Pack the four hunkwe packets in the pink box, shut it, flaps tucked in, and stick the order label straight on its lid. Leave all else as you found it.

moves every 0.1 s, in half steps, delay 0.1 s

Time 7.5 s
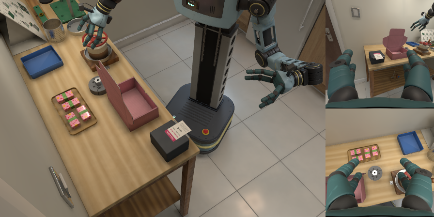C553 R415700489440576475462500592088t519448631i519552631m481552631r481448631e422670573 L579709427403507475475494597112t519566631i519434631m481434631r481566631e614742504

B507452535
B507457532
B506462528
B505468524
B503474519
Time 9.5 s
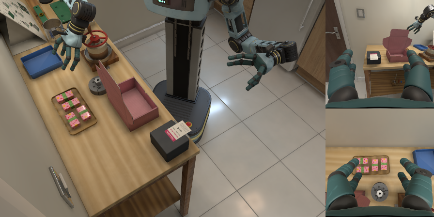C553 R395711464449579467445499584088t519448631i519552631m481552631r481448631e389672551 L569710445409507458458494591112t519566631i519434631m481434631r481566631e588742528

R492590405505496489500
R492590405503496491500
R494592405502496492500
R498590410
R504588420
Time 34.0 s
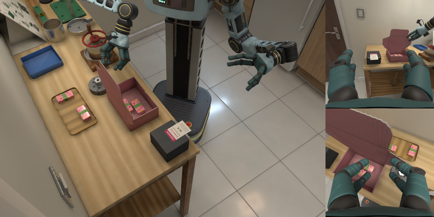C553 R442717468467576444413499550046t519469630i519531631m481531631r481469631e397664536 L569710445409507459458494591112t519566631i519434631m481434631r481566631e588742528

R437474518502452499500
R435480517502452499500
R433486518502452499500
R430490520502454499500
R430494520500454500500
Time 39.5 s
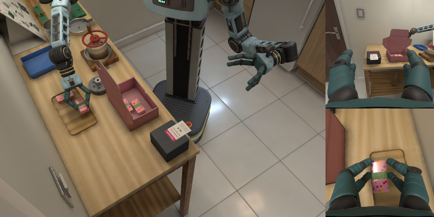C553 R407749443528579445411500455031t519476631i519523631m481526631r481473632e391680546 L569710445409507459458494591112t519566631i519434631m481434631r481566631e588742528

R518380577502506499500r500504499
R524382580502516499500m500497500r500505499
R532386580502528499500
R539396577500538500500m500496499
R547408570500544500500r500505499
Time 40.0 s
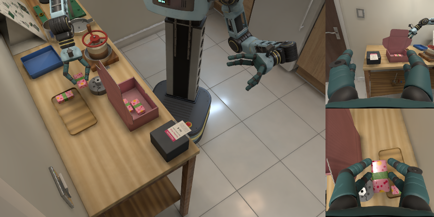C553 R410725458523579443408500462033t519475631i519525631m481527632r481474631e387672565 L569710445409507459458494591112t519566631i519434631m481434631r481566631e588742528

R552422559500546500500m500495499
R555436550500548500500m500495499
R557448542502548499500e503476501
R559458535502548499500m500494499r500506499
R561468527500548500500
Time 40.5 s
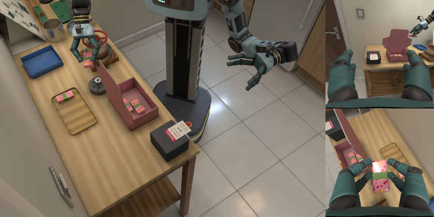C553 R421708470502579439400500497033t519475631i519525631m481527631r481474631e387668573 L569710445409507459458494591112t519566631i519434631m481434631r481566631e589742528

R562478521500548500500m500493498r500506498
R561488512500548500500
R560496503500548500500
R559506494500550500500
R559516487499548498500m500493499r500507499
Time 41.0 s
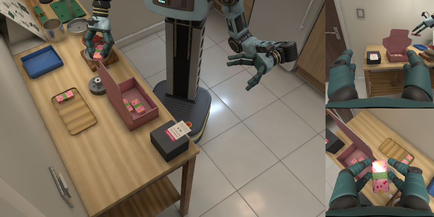C553 R431705473483579441404500528033t519475631i519525631m481526631r481474631e389661562 L569710445409507458458494591112t519566631i519434631m481434631r481566631e589742527

R559526480497548499500e552456384
R559534473497548499500
R556542465498548501500m500492498r500508498
R555550456500548500500
R555558449500548500500
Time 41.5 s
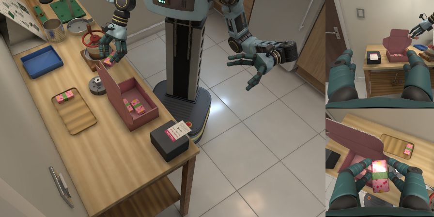C553 R444712468462579452421500562033t519475631i519525631m481526631r481474631e404653533 L569710445409507458458494591112t519566631i519434631m481434631r481566631e588742528

R554568440500548500500r500508498
R554578433497546499500m500492498r500509498
R553586424497544499500
R548590420497538499500m500491498
R543588421499530498500
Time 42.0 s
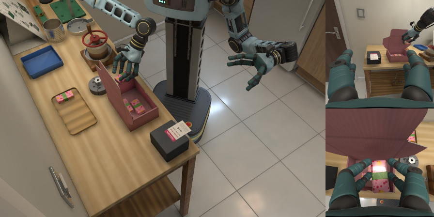C553 R454725456449579466444499583033t519475631i519525631m481526631r481474631e420659514 L569710445409507458458494591112t519566631i519434631m481434631r481566631e588742528

R536578431499520498500r500510498
R527562446
R516540466
R507520481
R500508493m500490498
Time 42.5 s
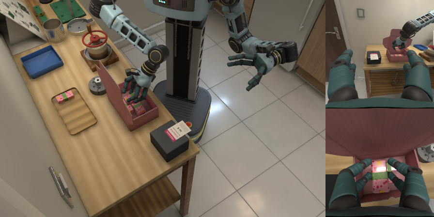C553 R461740442444579474457499590033t519475631i519525631m481526631r481474631e438672505 L569710444409507458458494591112t519566631i519434631m481434631r481566631e588742528

Rr500510498
Rr500511498
hold
Rr500511497
hold
R498498504
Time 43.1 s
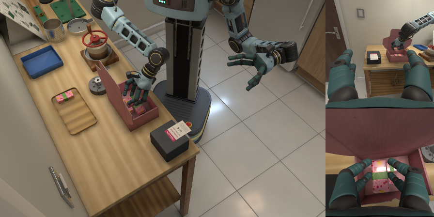C553 R462742441445579473457500590033t519475631i519525631m481526631r481474631e438673505 L569710445409507458458494591112t519566631i519434631m481434631r481566631e588742528

R498496504m500489497r500511497
hold
hold
R498498504m500488497
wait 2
R497516502500496500500
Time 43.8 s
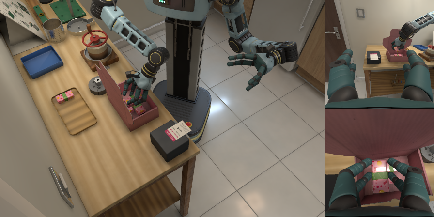C553 R461741441445579473457500590033t519475631i519525631m481526631r481474631e438672505 L569710445409507458458494591112t519566631i519434631m481434631r481566631e588742528

R497534502500494500500
R497554502500494500500m500487497r500512497
R498562504
R498558504
R499548503
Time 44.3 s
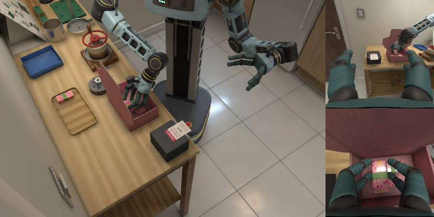C553 R461750441445579472454500589033t519475631i519525631m481526631r481474631e438676504 L569710445409507458458494591112t519566631i519434631m481434631r481566631e588742528

R499536503
R499528503
R499518503m500486496
Rr500512496
hold
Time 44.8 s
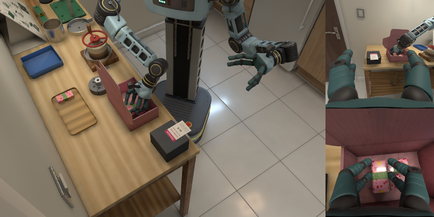C553 R461757441445579472454500589033t519475631i519525631m481526631r481474631e440681504 L569710445409507458458494591112t519566631i519434631m481434631r481566631e588742528

hold
Rt500494500i500506500m500492497r500507497
Rt500493500i500507500m500494498r500505498
Rt500494500m500496498r500504498
Rm500497498r500503499
Rm500498499r500503499
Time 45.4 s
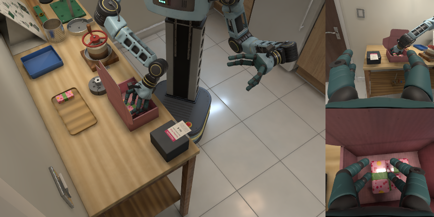C553 R461757441445579472454500589046t519469631i519531631m481526630r481473630e440681504 L569710445409507458458494591112t519566631i519434631m481434631r481566631e588742528

Rm500499499r500502499
R498494504m500500499r500501500
R498474504m500501500r500499500
R498448504m500501501
R493418514m500502501r500498501
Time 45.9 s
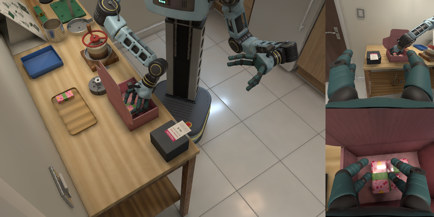C553 R461756441445579472454500589047t519468631i519531631m481527630r481472630e440680504 L569710445409507458458494591112t519566631i519434631m481434631r481566631e588742528

R484398530m500504501r500496501
R472392555
R460396577500500500500
R449406594
R443414603m500501500e417432560
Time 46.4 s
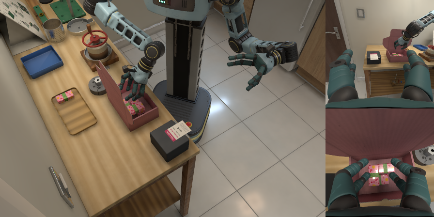C553 R457737448446579471453501588047t519468631i519531631m481531631r481469631e429668508 L569710445409507459458494591112t519566631i519434631m481434631r481566631e588742528

R438422606501500502500e417440570
R433426605
R421430598503498501500
R410436589
R394446575503498501500
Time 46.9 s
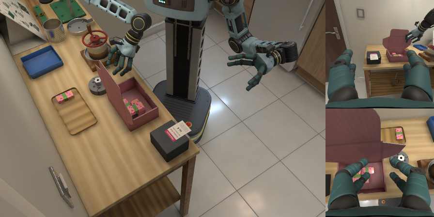C553 R444721468446579470452501588047t519468631i519531631m481532631r481469631e411656523 L569710445409507459458494591112t519566631i519434631m481434631r481566631e589742528

R381458560
R371478538501498502500
R367500517
R367526495500498500500e457534584
R371548480501498502500
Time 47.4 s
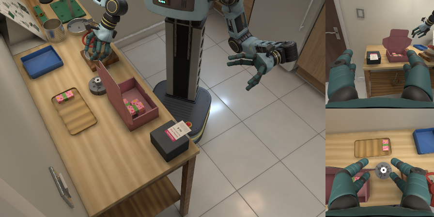C553 R420714479447579469450501587047t519468631i519531631m481532631r481469631e394657547 L569710445409507459458494591112t519566631i519434631m481434631r481566631e589742527

R379566470
R387578464499496503500
R394584460
R399588459
R403590459498498501500
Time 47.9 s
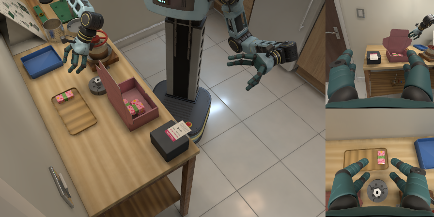C553 R396726472447579469449500586047t519468631i519531631m481532631r481469631e390665555 L569710445409507458458494591112t519566631i519434631m481434631r481566631e588742528

R410586462
R426572468
R444556477
R467534486
hold
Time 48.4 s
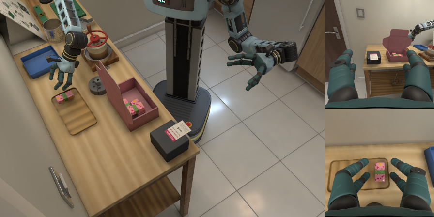C553 R379742464447579469449500586047t519468631i519531631m481532631r481469631e390671550 L569710445409507458458494591112t519566631i519434631m481434631r481566631e588742528

hold
hold
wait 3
R501500502
R503500501
hold
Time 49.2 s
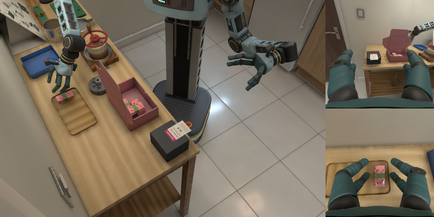C553 R377745463447579468448500586047t519468631i519531631m481532631r481469631e390672550 L569710445409507458458494591112t519566631i519434631m481434631r481566631e588742528

hold
hold
R502516503e503498493
R502534503
R502552503
R502564503e503534483
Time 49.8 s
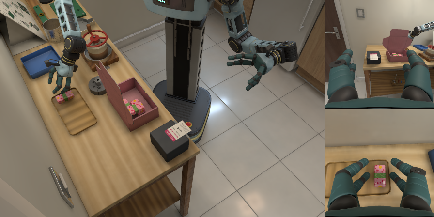C553 R377747463447579468448500586047t519468631i519531631m481532631r481469631e390672548 L569710445409507458458494591112t519566631i519434631m481434631r481566631e588742528

R502560503e501538490
R502552503e503532491
R502542503
R502534503
hold
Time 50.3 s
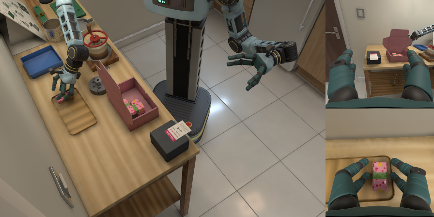C553 R377759463447579468449500586047t519468631i519531631m481532631r481469631e391678546 L569710445409507458458494591112t519566631i519434631m481434631r481566631e588742528

hold
R499502503
hold
hold
Rt500505500i500495500m500496500r500505500 L483496492498504494500t500488500i500512500m500512500r500488500
L465490483497510488500
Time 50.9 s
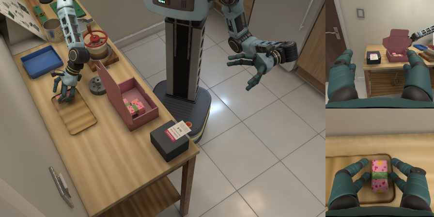C553 R378762463447579468448500586047t519468631i519531631m481531631r481469631e391679545 L569710445409507458458494591112t519566631i519434631m481434631r481566631e588742528

Rt500505500i500495500m500496500r500505500 L438484469494518477500t500489500i500511500m500511500r500489500
Rt500502500i500498500m500499500r500502500 L420482459493522471500t500489500i500511500m500511500r500489500
Rt500505499i500493499m500493499r500507499 L408478453491526468500t500489500i500511500m500511500r500489500
R501496502t500508498i500488497m500488498r500512497 L402476450491528465500t500489500i500511500m500511500r500489500
R502478503t500509497i500486496m500485496r500514496 L401476448490528463500t500489500i500510500m500510500r500489500
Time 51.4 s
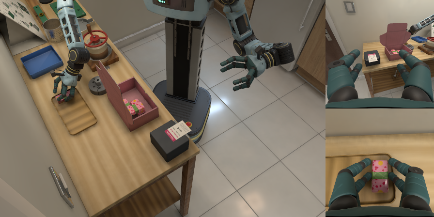C553 R377762463447579468448500586035t519475631i519526631m481527631r481474631e391679545 L556707438407520469469503595079t519547631i519451632m481451632r481549632e593739517

R507456507t500497501i500503501m500498500r500501500 L398476448489528462500t500489500i500511500m500511500r500489500e510442385
R525436527i500508502 L398476448489528462500t500489500i500511500m500511500r500489500e496436382
R547428548 L399474449490528463500t500488500i500511500m500511500r500489500e481428381
R567432571m500497500 L399474449490528463500t500488500i500512500m500512500r500488500e466422383
R581440585r500503500 L399474449488526464500t500494499i500512499m500512499r500488499e450418389
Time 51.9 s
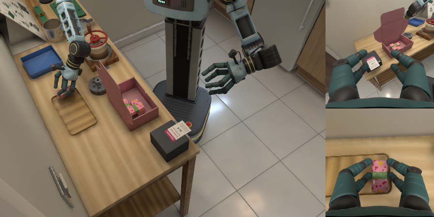C553 R381753466447579468448500586032t519475631i519523631m481527631r481473631e390676550 L535703427410542487493514599046t519529632i519467632m481467632r481533632e595727493

R591452590502498499500 L402476450488526464500t500495499i500506499m500506499r500494499e435416399
R599462590m500496500 L406476452489524466500t500497500i500506500m500506500r500494500
R610474578r500504500 L421480461490520471500t500497499i500504499m500504499r500496499
R621484566r500504499 L440484471492516477500t500499500i500503500m500503500r500497500
R631492545m500496499r500505499 L465490483t500496499i500506498m500506498r500494498
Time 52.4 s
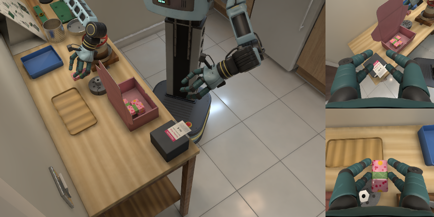C553 R399743484448579467447501585034t519475631i519525631m481526632r481473632e387674561 L516699417422563500516519597025t519520631i519479631m481479631r481521631e583710473

R635496523500498500500m500495499e527492400 Lt500501500i500499500m500499500r500501500
R635496494 Lt500501501i500499501m500499501r500501501
R633492469 Lr500502501
R622486441502498499500r500505498
R606480417m500494498r500506498
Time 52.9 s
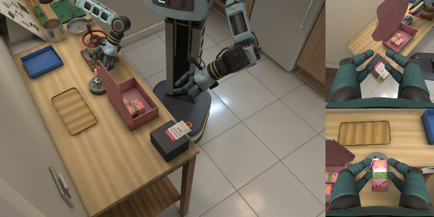C553 R426742487448578467447500585034t519475631i519525631m481526632r481473632e393672542 L511698414426567502521520596024t519520631i519480631m481480631r481520631e579706469

R593482402
R583488394
R573498394
R563506400r500506498
R549510419m500493498r500507498
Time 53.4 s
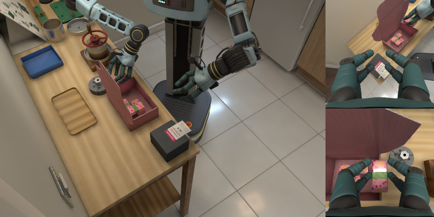C553 R445739467448579468447499585034t519475631i519525631m481526631r481474631e409673520 L511698414426567502521520596025t519520631i519479631m481479631r481520631e579706469

R537510440
R520506465r500507499
R509502484
Rm500493499
Rr500508499
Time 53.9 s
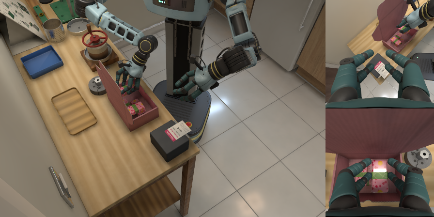C553 R453741455448579467446500584034t519475631i519525631m481526631r481474631e419675512 L511698414426567502521520596025t519520631i519479631m481479631r481520631e579706470

hold
Rm500492499
Rr500508498
hold
R498498504m500491498 L497496507
Rr500509498
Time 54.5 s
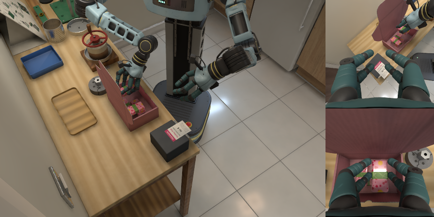C553 R453741455448579467446500584034t519475631i519525631m481526632r481474631e419675512 L511698414426567502521520596025t519520631i519479631m481479631r481520631e579706470

hold
hold
hold
R498516501m500490497
R497534502
R498554504
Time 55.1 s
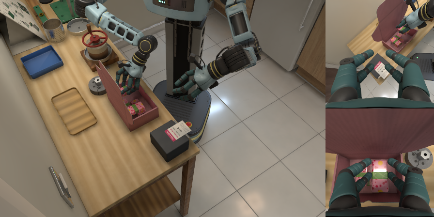C553 R452742455448579467446500584034t519475631i519525631m481526631r481474631e419676513 L511698414426567502521520596025t519520631i519479631m481479631r481520631e579706470

R498564504
R499560503m500490497
R499548503r500510497
R501536504
R499528503
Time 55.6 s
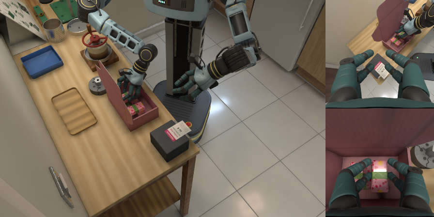C553 R452753455448579467446500584034t519475631i519525631m481526631r481474631e421682512 L511698414426567502521520596025t519520631i519479631m481479631r481520631e579706470

R499518503
Rm500489498
Rr500511498
hold
hold
Rt500493499i500507500m500497498r500503498
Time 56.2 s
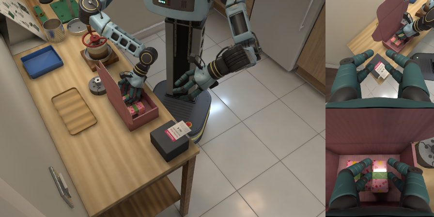C553 R452757455448579467446500584034t519475631i519525631m481526631r481474631e421684511 L511698414426567502521520596025t519520631i519479631m481479631r481520631e579706470

Rm500498498r500502498
Rt500495500m500499499r500501499
Rm500500499r500501499
Rr500500499
Rm500501500r500499500
R499486503m500502500r500498500
R499464503m500503501r500498501e497474499
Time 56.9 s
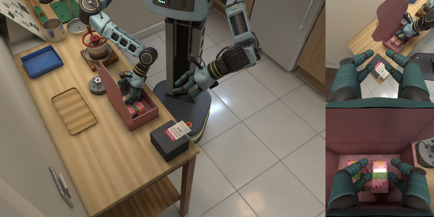C553 R452757455448579467446500584047t519468631i519531631m481527630r481472630e421684511 L511698414426567502521520596025t519520631i519479631m481479631r481520631e579706470

R496434508m500504501r500497501e488458503
R491404518r500497501e476450514
R484388534501498502500e458444528
R475382553501490502500r500498500e450434540
R469390562501480504500e440434554
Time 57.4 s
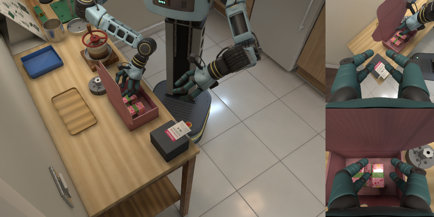C553 R451744457449579466446500584047t519468631i519531631m481531631r481469631e417676514 L511698414426567502521520596025t519520631i519479631m481479631r481520631e579706470

R467402563502468506500e432444567
R466416554504460507500e436452574
R467428544504456507500
R467438534504454507500
R468446524504454507500
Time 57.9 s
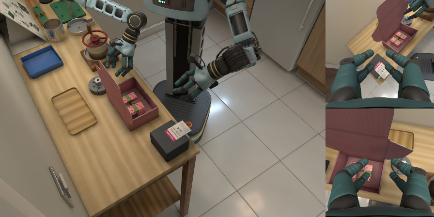C553 R445724468455578457429497570047t519468631i519531631m481532631r481468631e404664527 L511698414426567502521520596025t519520631i519479631m481479631r481520631e579706470

R468452517503454508500
R466458511503454508500
R468464507503452508500
R469472504502452506500
R471478503502454506500
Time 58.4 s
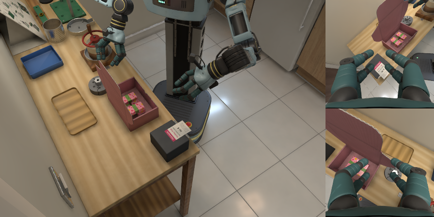C553 R438714471467577445410492542047t519468631i519531631m481532631r481468631e394662544 L511698414426567502521520596025t519520631i519479631m481479631r481520631e579706469

R472484502503454505500
R475490502504454507500
R475496502503454508500
R476502507502452506500
R475506509502452506500
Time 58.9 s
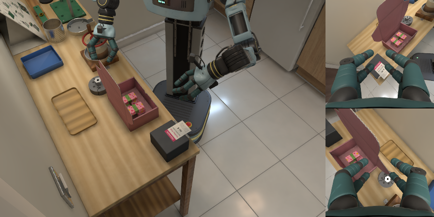C553 R433711471484578439401487510047t519468631i519531631m481532631r481468631e389665559 L511698414426567502521520596025t519520631i519479631m481479631r481520631e579706469

R473512513502452506500
R471516517503454508500
R467520522504454507500
R463524527504456507500
R464524529503460505500
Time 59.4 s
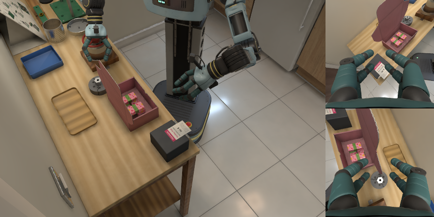C553 R427714473501579438404483476047t519468631i519531631m481532631r481468631e387671572 L511698414426567502521520596025t519520631i519479631m481479631r481520631e579706469

R467522527501468504500
R476516521499478503500
R486510512
hold
R499500503
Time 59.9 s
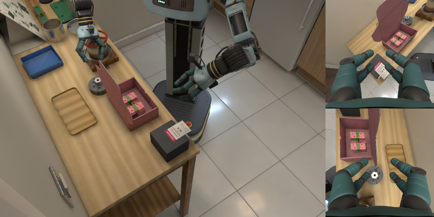C553 R421718478512579440412481457047t519468631i519531631m481532631r481468631e387676582 L511698415426567502521520596025t519520631i519479631m481479631r481520631e579706469

hold
hold
hold
hold
R502500499500498500500 B500502498
R501500497 B500503496
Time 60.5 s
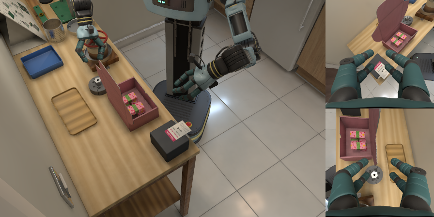C553 R421719478512579440412481456047t519468631i519531631m481532631r481468631e388676582 L511698414426567502521520596025t519520631i519479631m481479631r481520631e579706469

R501498497 B500504495
R499498496501496502500 B500505494
R499498496 B500506493
R500498493500496500500 B500507491
R499498491500494500500 B500508490
